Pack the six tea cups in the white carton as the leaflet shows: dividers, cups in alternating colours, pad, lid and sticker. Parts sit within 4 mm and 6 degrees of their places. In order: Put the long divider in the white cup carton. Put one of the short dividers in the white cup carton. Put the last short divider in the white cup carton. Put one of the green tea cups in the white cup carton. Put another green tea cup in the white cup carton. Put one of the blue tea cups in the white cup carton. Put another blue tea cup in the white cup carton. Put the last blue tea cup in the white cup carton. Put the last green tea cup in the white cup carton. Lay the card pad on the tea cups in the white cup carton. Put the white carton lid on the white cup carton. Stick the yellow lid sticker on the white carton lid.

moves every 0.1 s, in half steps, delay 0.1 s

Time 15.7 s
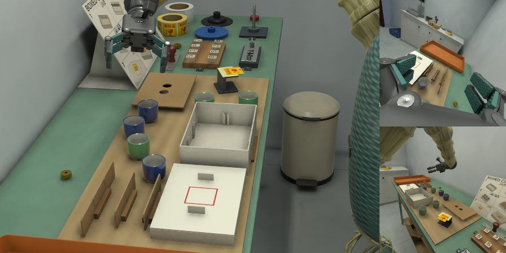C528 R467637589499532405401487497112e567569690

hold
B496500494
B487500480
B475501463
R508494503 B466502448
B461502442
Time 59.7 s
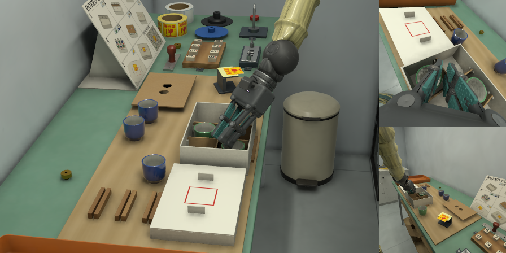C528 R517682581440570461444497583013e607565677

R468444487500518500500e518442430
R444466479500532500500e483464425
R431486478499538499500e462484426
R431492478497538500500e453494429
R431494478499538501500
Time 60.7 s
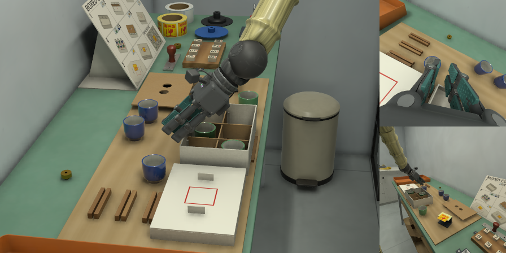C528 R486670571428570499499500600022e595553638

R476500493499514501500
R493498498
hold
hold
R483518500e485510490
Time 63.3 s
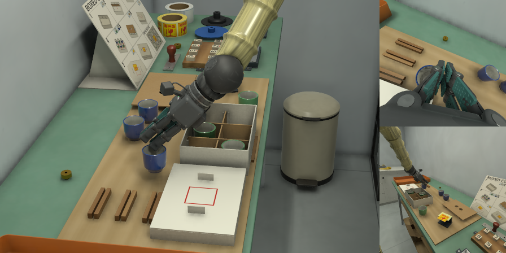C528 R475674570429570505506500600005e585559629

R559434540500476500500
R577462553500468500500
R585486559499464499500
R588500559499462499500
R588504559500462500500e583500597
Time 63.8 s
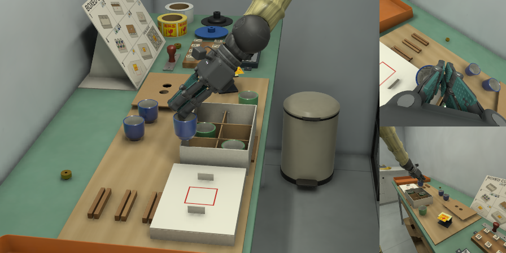C528 R491661581429570488483499599005e606550651

R588506559500462500500
R588504556500464497500
R578506552500466497500
R559504538501474499500
R538504525501484499500
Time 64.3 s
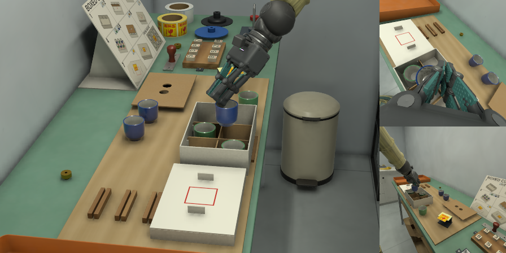C528 R516662598438569463449500586005e630547668

R522504514500490497500
R513502507
R506502503500498500500
hold
hold
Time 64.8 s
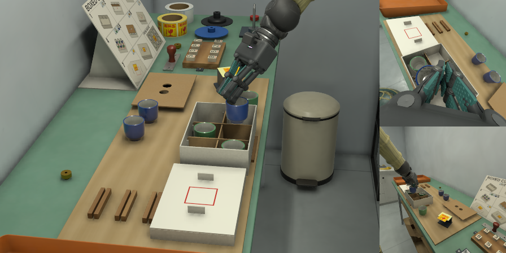C528 R521663601441570459443500582005e636542662

hold
hold
hold
R499526499503500500500
R497552494504500501500
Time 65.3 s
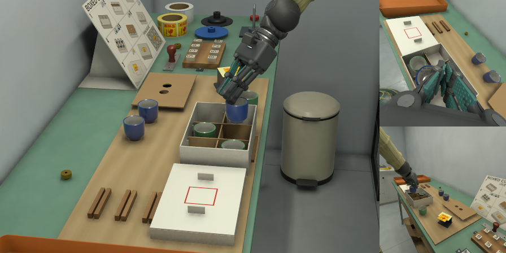C528 R521663601441570459443500582005e636542663

R497570497
R500570503e447614621
R501556499
R501540496
R501524499
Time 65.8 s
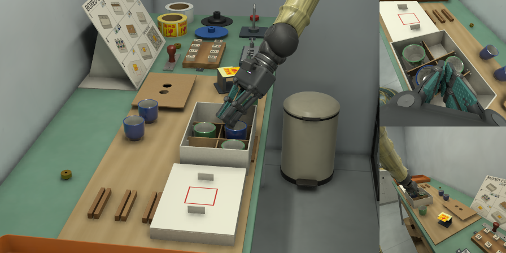C528 R520680600440570461443498582005e623567691

R501508501500500500510
R500500500501500499507
R500498497
R499498499500500500500
hold
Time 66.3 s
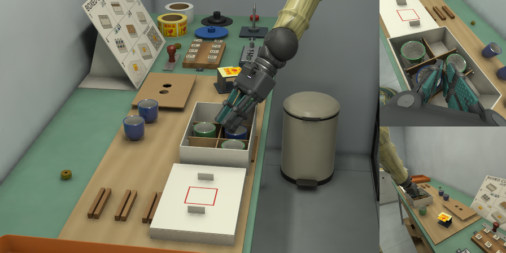C528 R520682600441570461443498582013e621570693

hold
hold
hold
hold
R497470503
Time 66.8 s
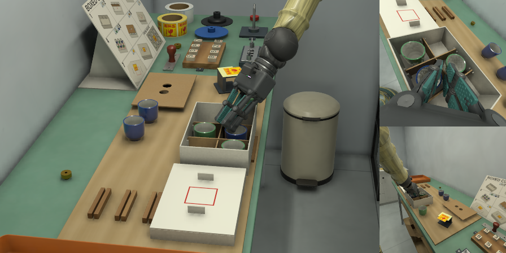C528 R520682600440570461443498582013e621571694

R487442510500502500509
R460442528500508500500
R433464548500512500500
R416486565500514500500
R413494568500514500500
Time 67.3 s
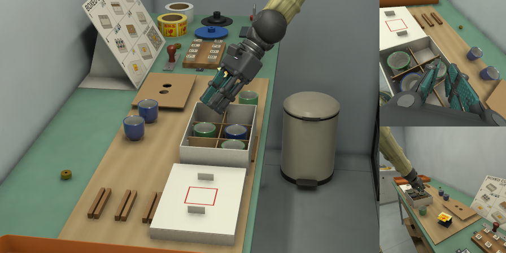C528 R512671606438570464448498585022e625555678

R413496565500516500500
R413496565500516500500
R414500567499516501500
R416500565499516501500
R427500557500514500500
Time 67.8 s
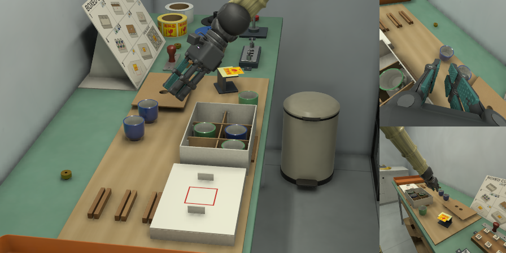C528 R486670627434569472461500592022e614549659

R444498540500510500500
R470500521
R490502510
hold
hold
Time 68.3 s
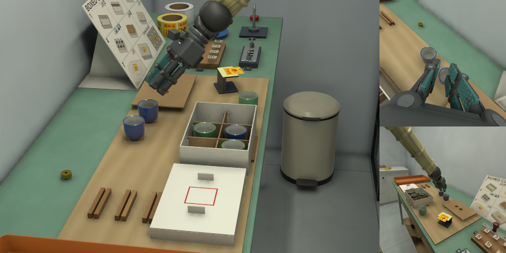C528 R476670634432569475466500594022e605550649

hold
hold
R487518496
R472536488
R468546490501502499500
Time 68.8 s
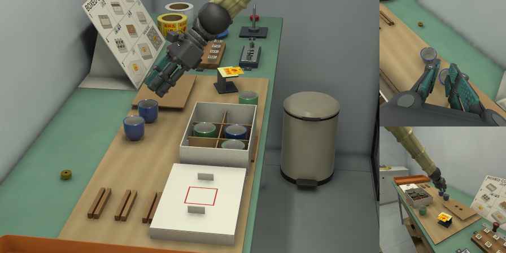C528 R474672633432569476466500594022e604552651

R476542490
R486534494
R493530498
R497522500
hold
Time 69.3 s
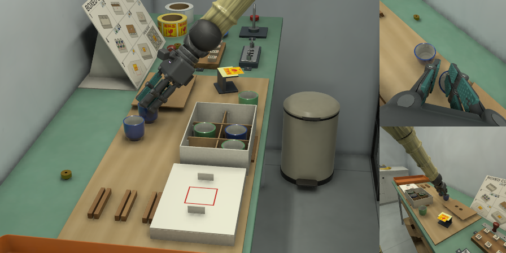C528 R469683632433570477467500594022e596561660

hold
hold
R500500500500500500478
hold
hold
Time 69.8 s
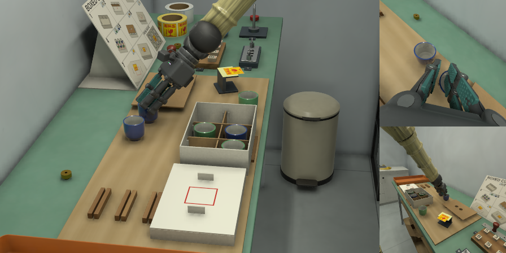C528 R469683632432570477467500594020e596563662

hold
hold
hold
R499482499
R501450499
R514422492500498500500
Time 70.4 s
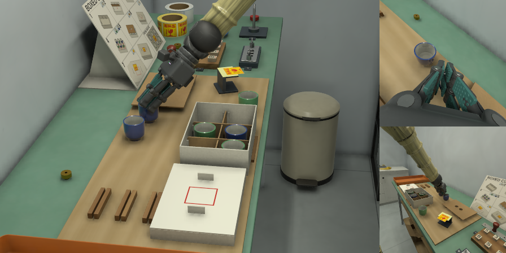C528 R469682632432570476467500594005e597561660

R534410484500494500500
R557424475500490500500
R580452467500486500500
R594478459500484500500
R600494456500482500500e570474527
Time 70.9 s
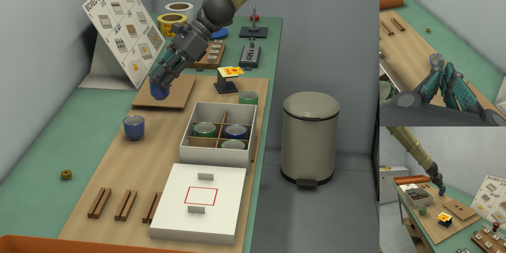C528 R481663626434569472461500592005e610544641

R601502458501480499500e566480528
R597502456500480497500e562486532
R581504463499484499500e549490525
R557504473500488500500e534494515
R534504484500492500500e518496507
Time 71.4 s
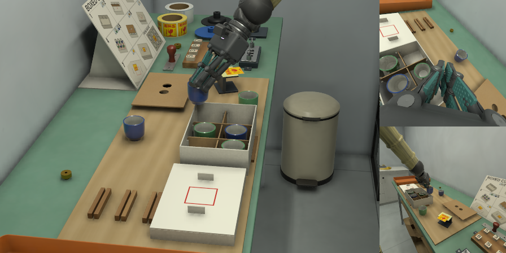C528 R506662615439569462447500585005e628540651

R519502490e510496502
R511500495e506498500
Re503500500
Re499500499
Re497500500
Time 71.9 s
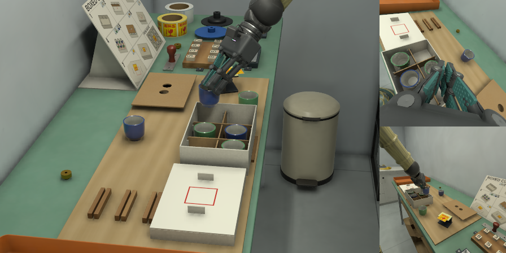C528 R512662613440569460444500583005e631539652

Re499502501
Re500502500
Re500502500
R500514500499500499500
R499540501497498497500
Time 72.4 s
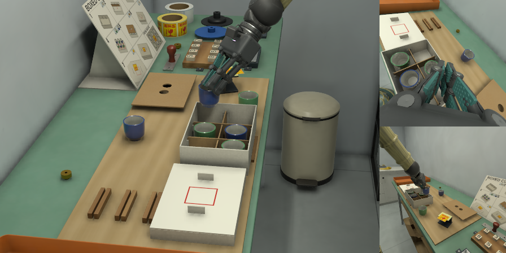C528 R512663613440569460444500583005e631539652

R499562504497498497500
R499574501
R501566499497500500500
R501548501
R501530501
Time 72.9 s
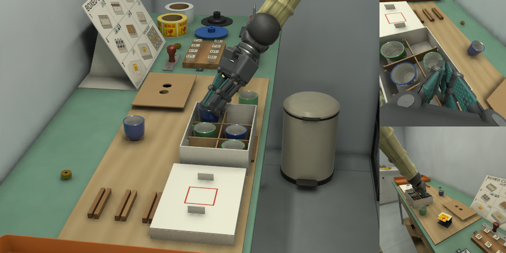C528 R511678613442570458443502582005e623555677

R503512497
R501504496500500500510
R499500499500500500507
R499498501
hold
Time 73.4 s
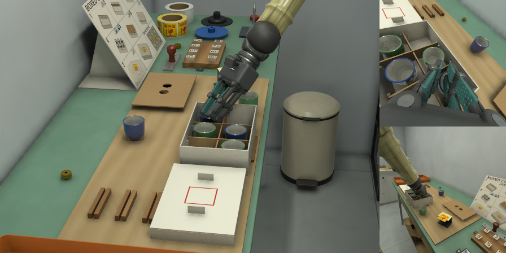C528 R512682613442569458443503582016e622564687

hold
hold
hold
hold
hold
R496470499500502500500
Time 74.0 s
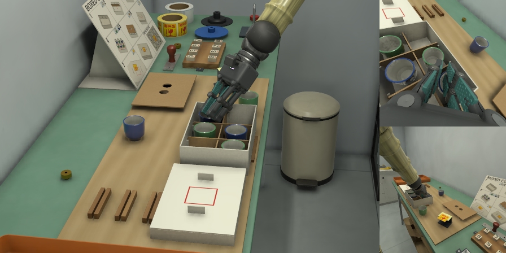C528 R512682613442569458443503582013e622563686

R486442500500506500509
R459442501503520500500
R428464506503532500500
R412488521500536500500
R412492521501538501500
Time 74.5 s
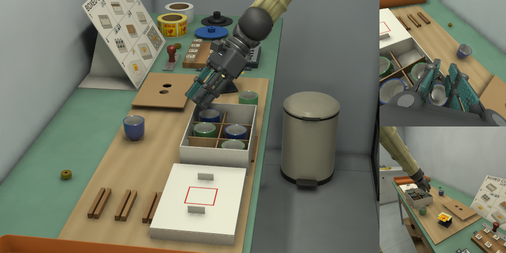C528 R500671615436570469458502591022e622554674

R412490513503540503500
R412494510503538503500
R411500514501538501500
R414498514501538501500
R428496509500532503500
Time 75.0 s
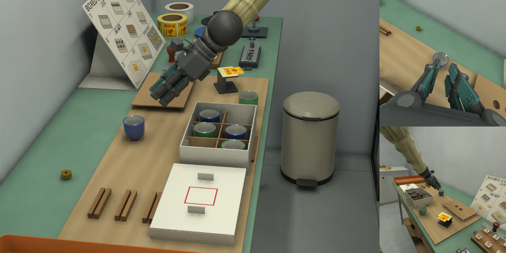C528 R477671619429570494492501600022e606567679

R445498506500526503500
R467500507501516501500
hold
hold
hold
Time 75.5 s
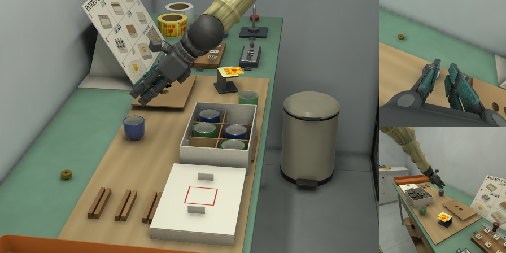C528 R467670620428569505508500600022e596569671

R486518503
R472536502
R469544502
R476540501501500501500
R486536500
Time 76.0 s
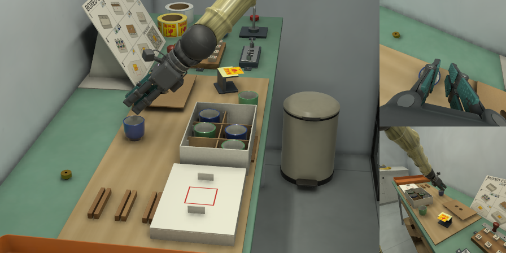C528 R461678621428569505508500600022e591573671

R490532501
R494520500
R499506499500500500478
hold
hold
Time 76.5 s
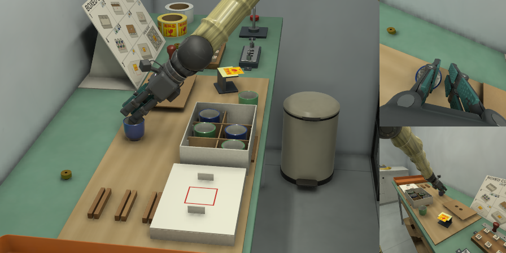C528 R460683621428569506508500600022e587578671

hold
hold
hold
R500496500
R501470499
R506438497500502500500e526458481
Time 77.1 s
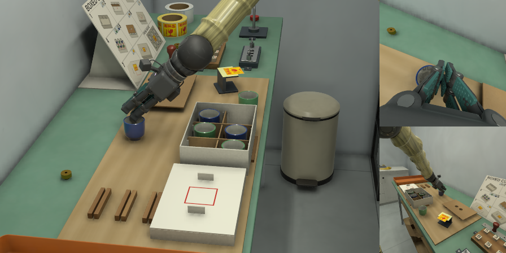C528 R460682621428569506508499600005e587578671

R521410485500512500500e537436467
R539402468500522500500e542430454
R564430449500536500500e534428431
R587468432500548500500e518434407
R597492425501554499500e506442388
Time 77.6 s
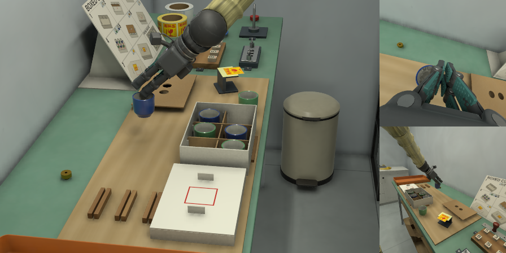C528 R471662613430569520528500596005e596562661

R599500424501554499500e500452383
R602504424500556500500e498460380
R597504425500554500500e497470385
R586504433500548497500e499480401
R569504447500540497500
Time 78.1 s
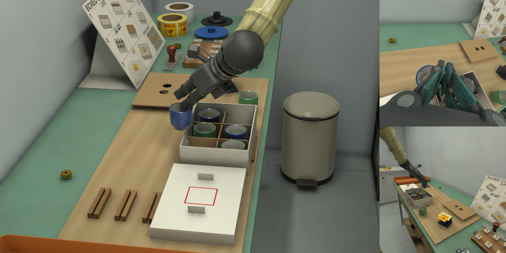C528 R497662593448569551570500572005e597550631

R547502465500528500500
R530502479500516500500
R517500486499510499500
R509500492
R503500497500502500500
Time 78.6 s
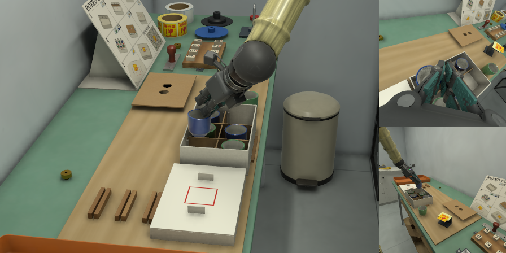C528 R507662585459569559582500557005e597548618

hold
hold
R499526499501500499500
R496554499503500497500
R496570499503500497500
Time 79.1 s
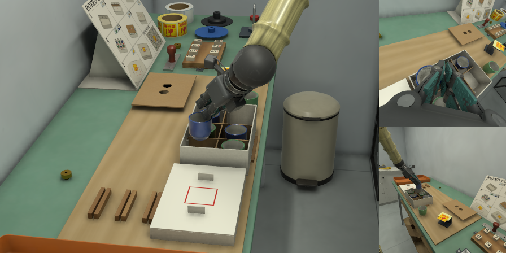C528 R507666585460569560582499557005e596549617

R499570499
R501558499
R501540499
R501522499
R500508500500500500510
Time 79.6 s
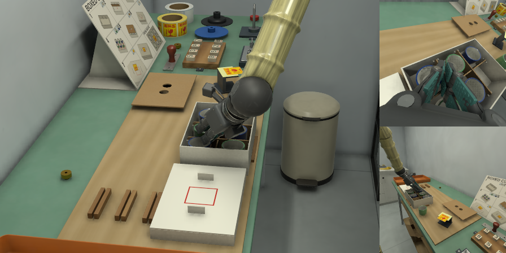C528 R506682585460569561582498557005e587556611

R500502500500500500507
hold
hold
hold
R500498500
